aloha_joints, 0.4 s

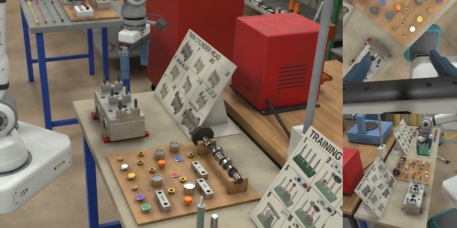R joints -45 0 110 0 71 42, 340 284 320, 0 0 -100, 7 -100 0, 109. Torso joints 491. Base. Camera 1042 -884 871, -40 80 -46, 89 46 2
[-0.793, -0.001, 1.913, 0.001, 1.231, 0.727, 0.99, 0.491, 0.000, 0.000, 0.000]

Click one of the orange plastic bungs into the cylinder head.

[-0.741, 0.145, 2.017, -0.001, 0.977, 0.465, 0.47, 0.491, 0.000, 0.000, 0.000]
